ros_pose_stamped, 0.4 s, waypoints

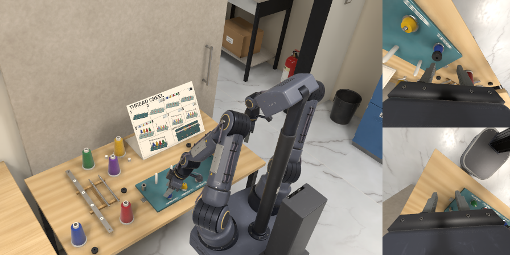R 386 -333 181, 0 0 -100, -65 76 0, 44. L 387 153 102, 29 28 -91, -69 72 0, 54. Base. Camera -525 847 1436, 58 -51 -64, -62 -78 7
right_pose: {position: {x: 0.3859, y: -0.3329, z: 0.1806}, orientation: {x: 0.344, y: -0.939, z: -0.001, w: 0.001}}
right_gripper: {position: 0.0438}
left_pose: {position: {x: 0.3869, y: 0.1531, z: 0.1016}, orientation: {x: -0.365, y: 0.907, z: 0.079, w: 0.193}}
left_gripper: {position: 0.0536}
base: {forward: 0.0000, left: 0.0000, turn_left: 0.000}

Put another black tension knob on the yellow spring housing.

right_pose: {position: {x: 0.3863, y: -0.3318, z: 0.1808}, orientation: {x: 0.344, y: -0.939, z: 0.000, w: 0.001}}
left_pose: {position: {x: 0.3291, y: 0.3113, z: 0.1094}, orientation: {x: -0.326, y: 0.937, z: 0.041, w: 0.118}}
left_gripper: {position: 0.0548}
base: {forward: -0.0001, left: 0.0000, turn_left: 0.000}
